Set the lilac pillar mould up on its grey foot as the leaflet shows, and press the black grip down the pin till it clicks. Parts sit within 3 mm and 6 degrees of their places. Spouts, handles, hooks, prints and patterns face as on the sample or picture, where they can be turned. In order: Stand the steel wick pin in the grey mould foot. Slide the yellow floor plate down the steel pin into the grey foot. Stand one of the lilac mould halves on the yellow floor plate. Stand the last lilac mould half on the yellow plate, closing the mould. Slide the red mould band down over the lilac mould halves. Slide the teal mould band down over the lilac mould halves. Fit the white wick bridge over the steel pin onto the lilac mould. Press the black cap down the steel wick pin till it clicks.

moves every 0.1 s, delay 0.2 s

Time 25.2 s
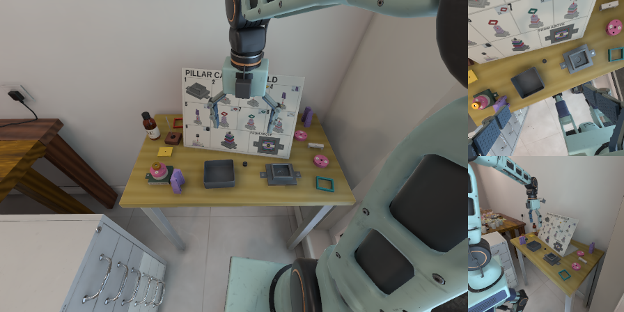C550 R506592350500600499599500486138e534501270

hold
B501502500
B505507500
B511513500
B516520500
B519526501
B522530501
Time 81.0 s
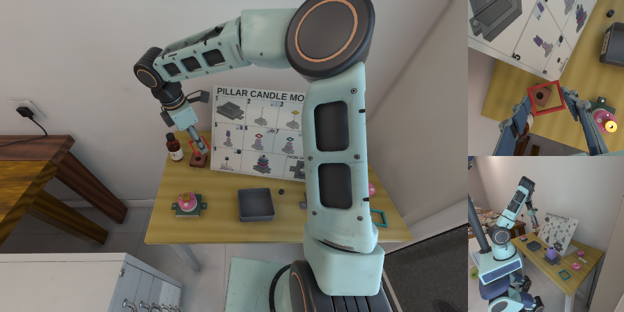C550 R468620364519597513552501415064e531522313

R546494475499487499500e536479460
R545496478499488500500e530482457
R540497482499490500500e523486460
R536498485499491499500e514488462
R534499487499491499500e514491465
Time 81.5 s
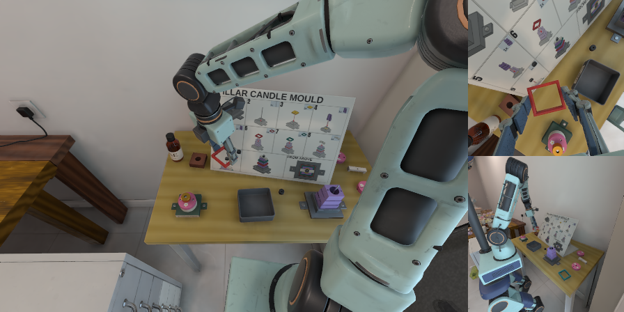C550 R494615346514598517573501432064e550508290

R535499488499491499500e525498473
R536499488499491499500
R539499488499490500500
R545498487499489500500
R551498486499488499500
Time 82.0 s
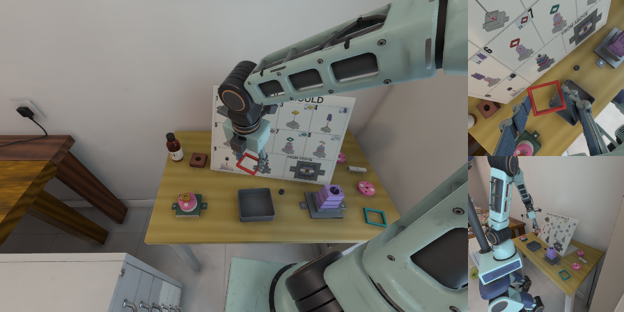C550 R513614338511598519584500446064e564506273

R554499485500487499500
R553500486500487499500
R554500487499487499500
R554500487499487499500
R553500487499487499500e531543459
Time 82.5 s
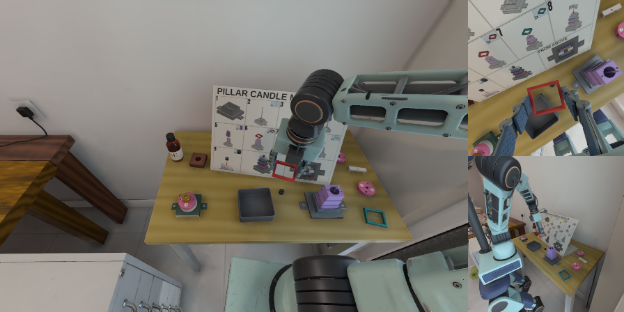C550 R537613331506598521594501466064e596522255

R551499487499488498500e523541462
R548499488499489498500
R540500490499490499500
R527501493499493499500
R515502496499497499500
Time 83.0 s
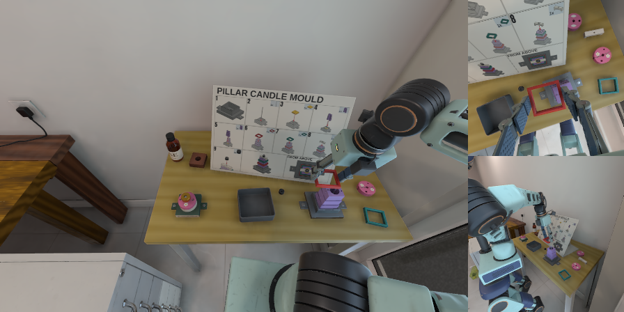C550 R566612324501598522600501491064e612546232

R506502498499499499500
hold
hold
R499507501
R499514501500500501500
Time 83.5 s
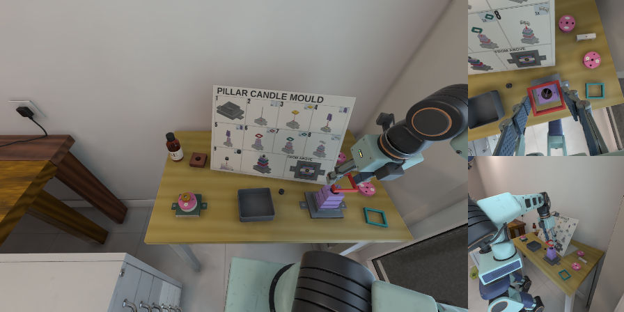C550 R577613321500598521600500500064e613551227

R499523501e506511501
R500529500e507513501
R500529500
R499525500
R499519500
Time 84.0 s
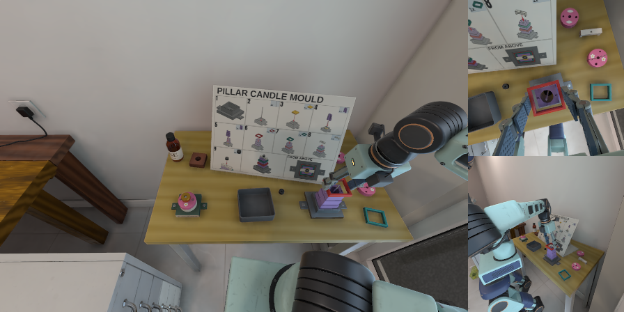C550 R576622321499598521600501500064e615555228

R500515499
R500515499
R500520499
R500520501e505510503
R500513500
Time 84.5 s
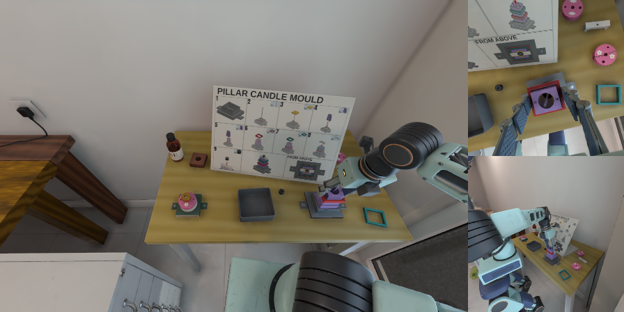C550 R576632321499598521600501500064e617557229

R500508499
R500505499
hold
hold
R500503500
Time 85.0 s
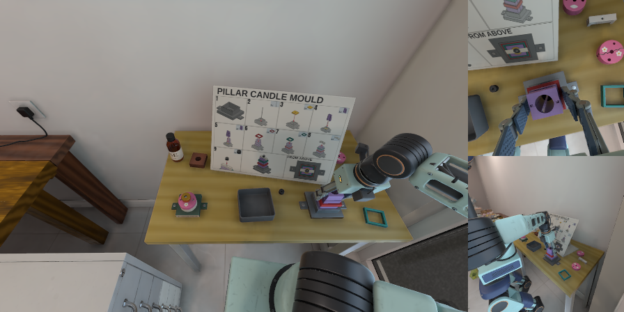C550 R576637321499597522600501500064e618560229

R500501500500500500513
hold
hold
hold
hold
hold
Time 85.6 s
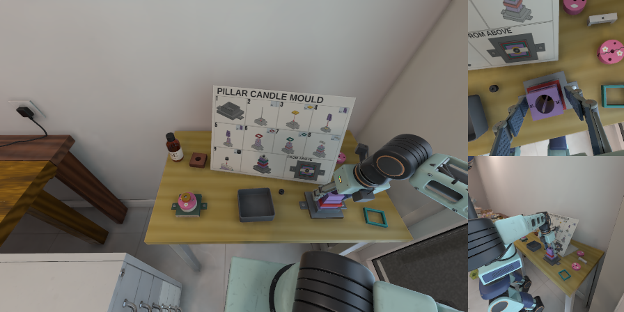C550 R576637321499597522600501500078e618560228

R500499500
R500494500
R500488500
R500478500
R500469500e495491496
R499461500e495490496
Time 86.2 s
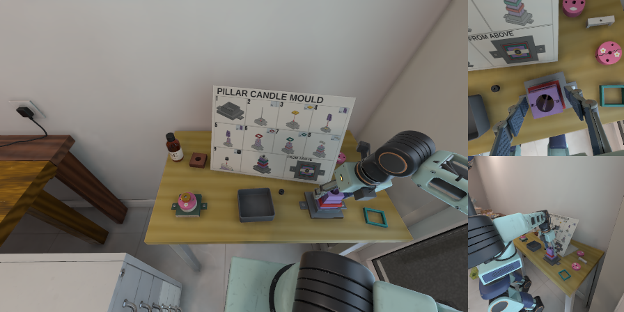C550 R576634321499597522600501500078e617559228

R501459500e494489497
R507467498499501500500
R515478496497503500500
R528489493496504501500
R539498490495505501500
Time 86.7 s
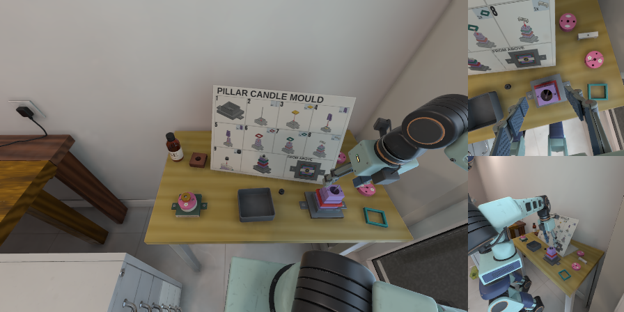C550 R577616321499597522600501500078e614553226

R545508488495506500500e500509489
R545515488495506499500e502511491
R543523488494506500500e503512494
R541529489494506500500e503511497
R535536491495506499500e504511500
